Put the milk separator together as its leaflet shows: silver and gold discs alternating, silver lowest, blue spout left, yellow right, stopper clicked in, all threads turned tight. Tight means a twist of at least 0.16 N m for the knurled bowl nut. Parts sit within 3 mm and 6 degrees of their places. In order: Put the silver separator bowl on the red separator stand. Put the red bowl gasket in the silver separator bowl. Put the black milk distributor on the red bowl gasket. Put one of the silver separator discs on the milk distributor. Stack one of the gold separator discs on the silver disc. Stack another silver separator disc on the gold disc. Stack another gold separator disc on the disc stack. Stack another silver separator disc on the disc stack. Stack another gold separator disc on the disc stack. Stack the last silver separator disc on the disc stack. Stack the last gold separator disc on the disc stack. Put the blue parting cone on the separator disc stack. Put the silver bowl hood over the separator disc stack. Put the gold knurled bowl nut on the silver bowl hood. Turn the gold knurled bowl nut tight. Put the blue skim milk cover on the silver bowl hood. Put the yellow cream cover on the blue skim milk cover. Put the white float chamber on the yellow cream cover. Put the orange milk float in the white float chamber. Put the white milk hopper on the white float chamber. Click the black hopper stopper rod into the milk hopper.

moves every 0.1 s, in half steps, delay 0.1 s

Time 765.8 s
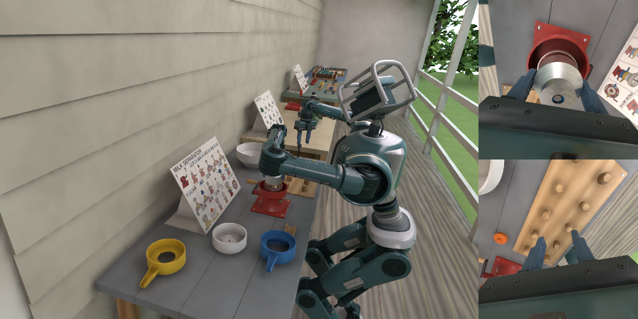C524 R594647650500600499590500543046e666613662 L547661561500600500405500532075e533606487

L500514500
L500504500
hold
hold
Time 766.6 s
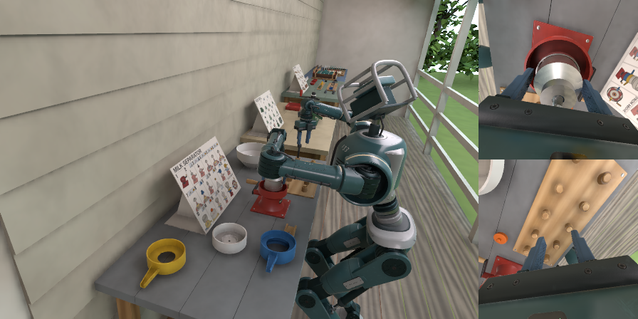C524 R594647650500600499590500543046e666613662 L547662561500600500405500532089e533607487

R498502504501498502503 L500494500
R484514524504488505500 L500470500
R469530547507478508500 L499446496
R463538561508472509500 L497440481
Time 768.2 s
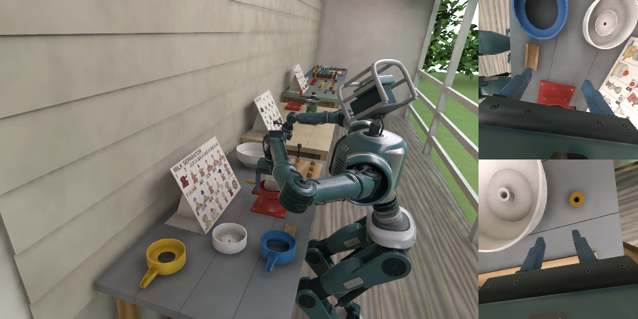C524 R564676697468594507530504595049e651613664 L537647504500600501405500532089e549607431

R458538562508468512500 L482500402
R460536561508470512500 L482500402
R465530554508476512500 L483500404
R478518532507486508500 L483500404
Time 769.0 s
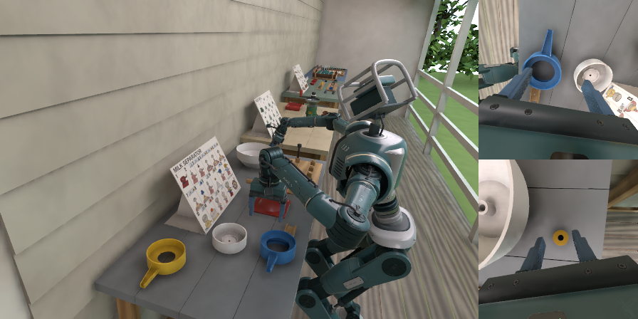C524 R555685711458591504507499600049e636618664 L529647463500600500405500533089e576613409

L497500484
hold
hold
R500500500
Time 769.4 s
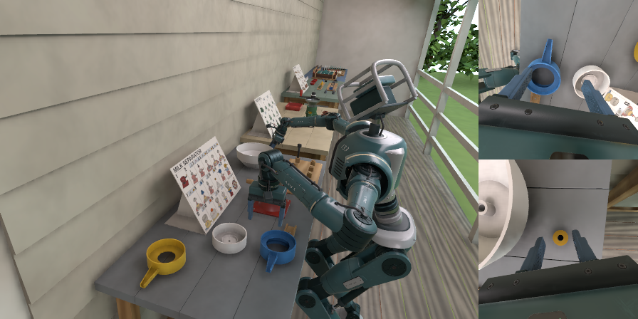C524 R555685711458591504507499600049e636618664 L529647461500600500405500532089e577613408

hold
R498512501
R500532503
R498540504
R500534503
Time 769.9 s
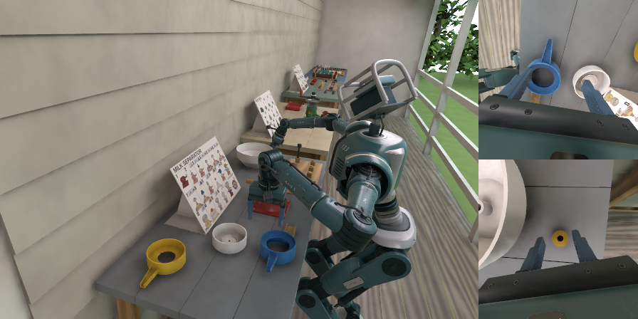C524 R555689711458591504507499600049e634620663 L529647461500600500405500532089e577613408

R500520500
R500508500
hold
hold
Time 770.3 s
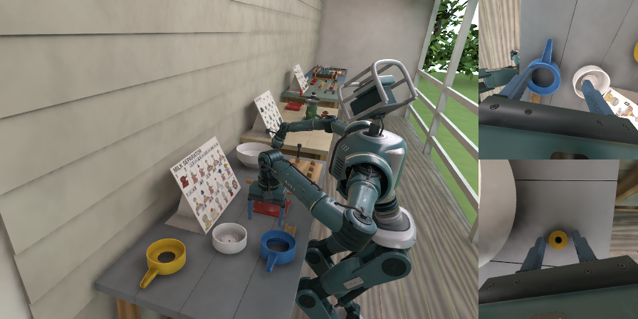C524 R555693711458591504507499600049e634621663 L529647461500600500405500532089e577613408

R500500500500500500473
hold
hold
hold
hold
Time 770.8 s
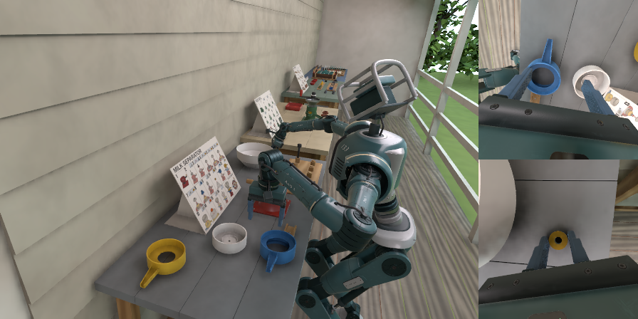C524 R555693711458591504507499600032e633621663 L529647461500600500405500532089e577613408

hold
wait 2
R502474496
R507446489
R514430470
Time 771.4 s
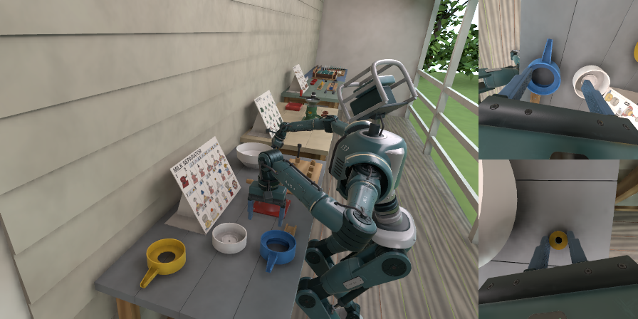C524 R555687710458591504507499600031e637619664 L529647461500600500405500532089e577613408

R521426451
R526424441
R528422437
R526422435497498500500
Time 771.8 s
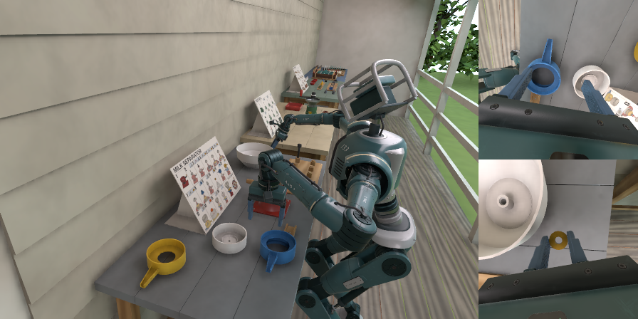C524 R560673700458591504507498600031e652614664 L529647461500600500405500532089e577613408

R526422435
R528422437
R528422437
R526422435
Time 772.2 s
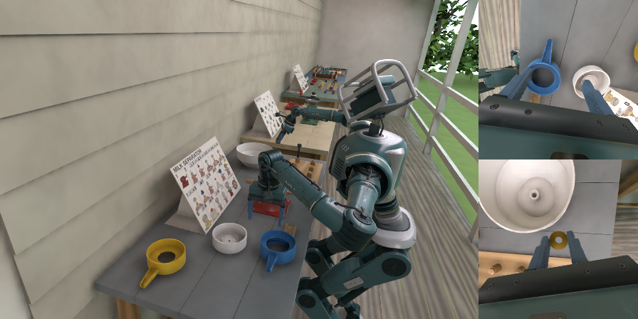C524 R566656686458591504506499600031e663613663 L529647461500600500405500532089e577613408

R525422434
R524426429
R520432425499500498500
R511442414
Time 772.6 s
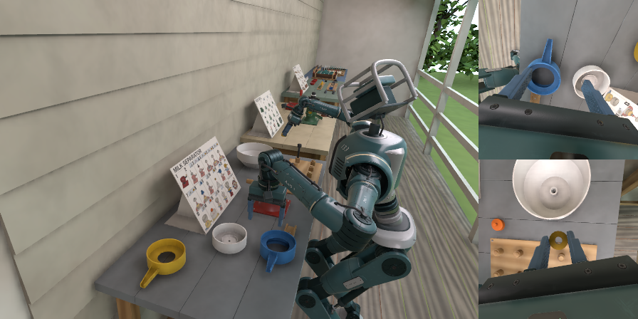C524 R572639671458591504506499600031e666613662 L529647461500600500405500532089e577613408

R503452408
R493466403
R485480400e471478503
R478494398e464470504
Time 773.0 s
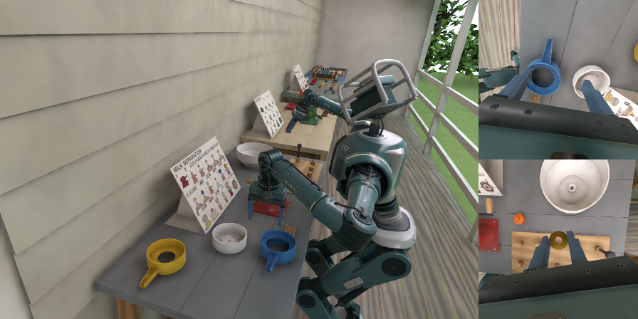C524 R572630651458591504507499600031e662610663 L529647461500600500405500532089e577613408

R475504400
R472510400
R471512401
R471512401
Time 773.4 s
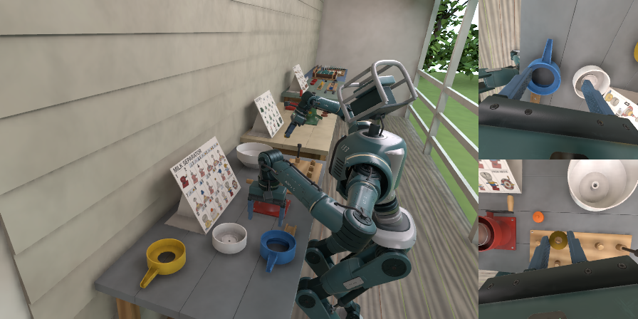C524 R566631629458591503507499600031e650602663 L529647461500600500405500532089e577614408

R471512401
R469512403e416458482
R469512403e414454474
R471512401501500502500e410454466
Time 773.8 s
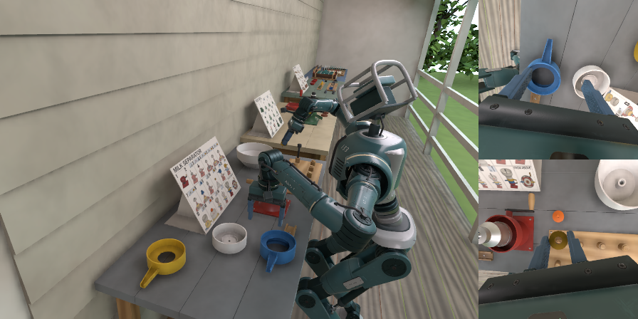C524 R560634607459591503506500600031e631593659 L529647461500600500405500532089e577614408

R472512403
R472512403
R469512403
R469512403498500501500
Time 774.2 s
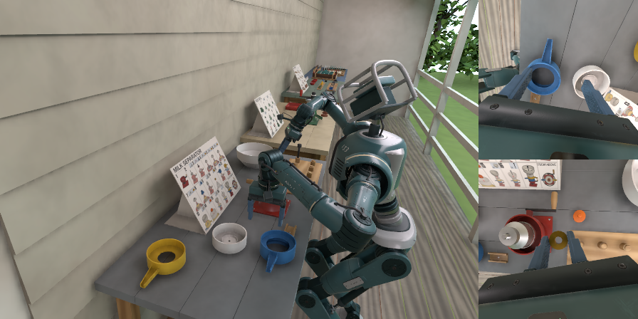C524 R554637586458591504507499600031e610586648 L529647461500600500405500532089e577614408

R472512403e419476427
R472510408e431478425
R475508421
R487506454
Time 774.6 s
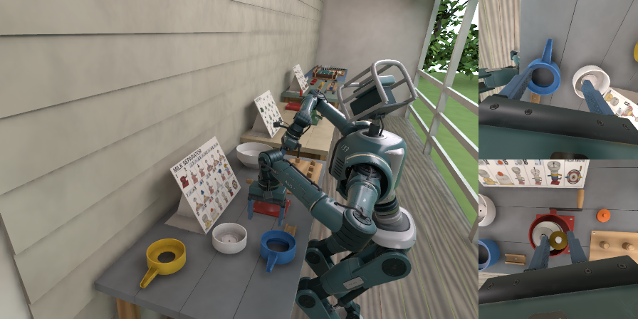C524 R547640565458591504507499600031e594582632 L529648461500600500405500532089e577614408

hold
hold
hold
R499508498
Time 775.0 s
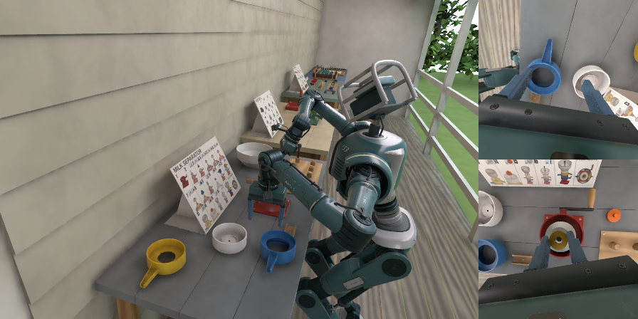C524 R546641561458591503507500600031e593582631 L529647461500600500405500532089e577614408

R499518498
R499520498
R500518500
hold
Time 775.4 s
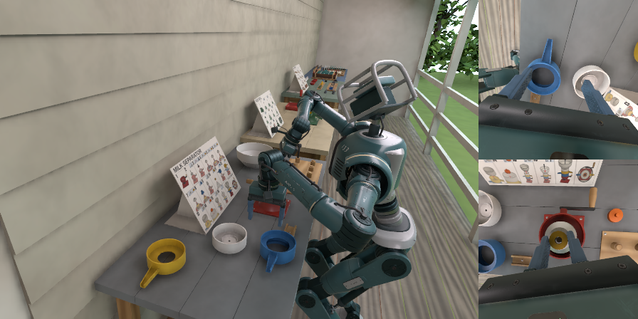C524 R546644561458591503507500600031e592583630 L529647461500600500405500532089e577614408

hold
R500500500
hold
R500500500500500500515
hold
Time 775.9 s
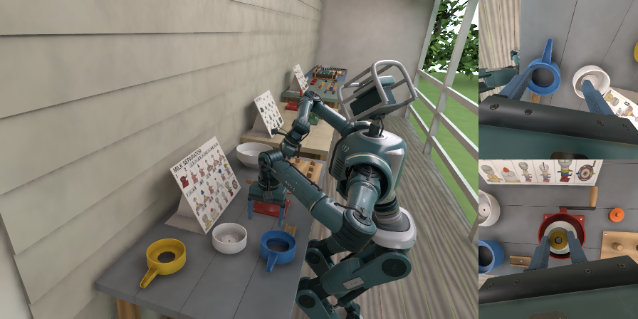C524 R546645561458591503507499600032e592583630 L529647461500600500405500532089e577614408

hold
hold
R500502500499500498500
R500502500499500490500
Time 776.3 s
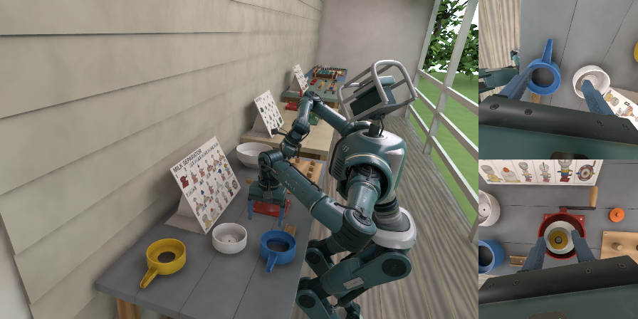C524 R546645561458591503506500600046e592584630 L529647461500600500405500532089e577614408

R500502500499500480500
R500504500498500473500
R502504499497500469500
R502502499497500466500
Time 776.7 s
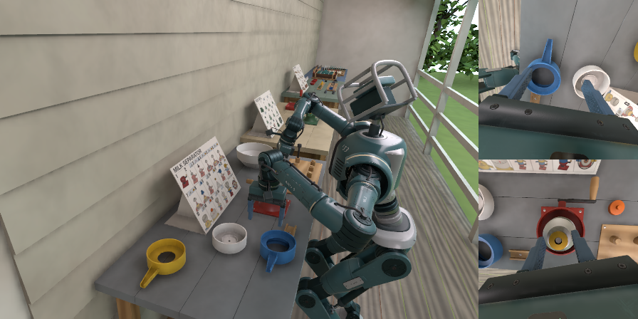C524 R546646561480598501506500600046e589586629 L529647461500600500405500532089e577614408

R503502500498500467500
R503502500498500473500
R502502499499494477500
R500502500501458486500
